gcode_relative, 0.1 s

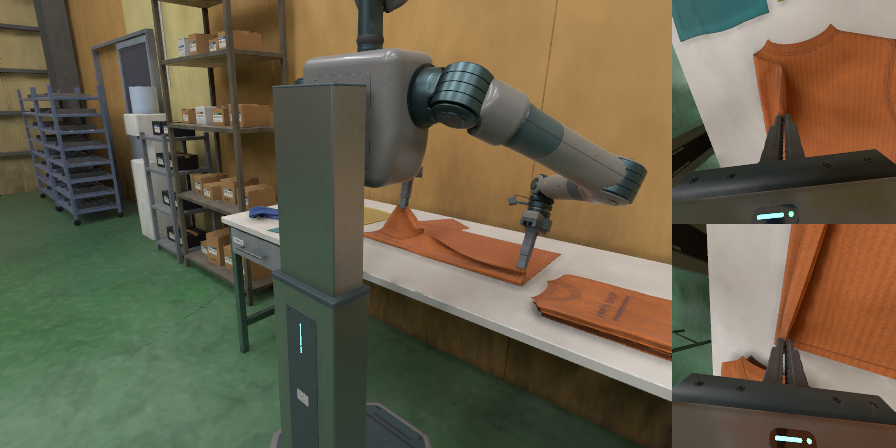R 515 -246 858, -42 -1 -91, 91 2 -42, 5. L 569 263 950, -19 0 -98, 98 2 -19, 5. Base. Camera -703 -687 1356, 65 70 -30, 73 -69 -1

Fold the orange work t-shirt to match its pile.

T1 G91 G1 X3.1 Y0.0 Z-2.6 A-0.2 B1.0 C0.0 S0.0
T2 G91 G1 X9.1 Y0.2 Z-8.6 A-0.1 B0.2 C0.0 S6.3
